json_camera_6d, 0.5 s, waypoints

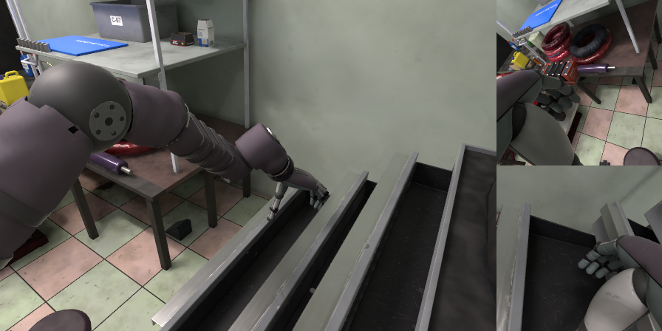R 117 115 814, 1 85 52, 90 -23 36, 114, tips 15 -25 137, 21 109 141, 4 109 141, -13 110 136, -28 110 118. L -579 -137 563, 1 85 52, 18 51 -84, 114, tips 15 24 137, 21 -109 141, 4 -109 141, -13 -110 136, -28 -111 118. Camera 648, -1 -85 -53
{"right": {"position": [0.117, 0.115, 0.814], "rotation": [-0.432, -0.470, 0.770, 0.902, -0.233, 0.364], "gripper": 0.114, "thumb": [0.015, -0.025, 0.137], "index": [0.021, 0.109, 0.141], "middle": [0.004, 0.109, 0.141], "ring": [-0.013, 0.110, 0.136], "little": [-0.028, 0.110, 0.118]}, "left": {"position": [-0.579, -0.137, 0.563], "rotation": [0.983, -0.103, 0.150, 0.182, 0.514, -0.838], "gripper": 0.114, "thumb": [0.015, 0.024, 0.137], "index": [0.021, -0.109, 0.141], "middle": [0.004, -0.109, 0.141], "ring": [-0.013, -0.110, 0.136], "little": [-0.028, -0.111, 0.118]}}

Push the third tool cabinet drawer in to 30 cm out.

{"right": {"position": [0.050, 0.090, 0.854], "rotation": [-0.430, -0.469, 0.771, 0.903, -0.233, 0.361], "gripper": 0.114, "thumb": [0.015, -0.024, 0.137], "index": [0.021, 0.109, 0.141], "middle": [0.004, 0.109, 0.141], "ring": [-0.013, 0.110, 0.136], "little": [-0.028, 0.110, 0.119]}, "left": {"position": [-0.578, -0.137, 0.563], "rotation": [0.983, -0.103, 0.150, 0.182, 0.515, -0.838], "gripper": 0.114, "thumb": [0.015, 0.024, 0.137], "index": [0.021, -0.109, 0.141], "middle": [0.004, -0.109, 0.141], "ring": [-0.013, -0.110, 0.136], "little": [-0.028, -0.111, 0.118]}}
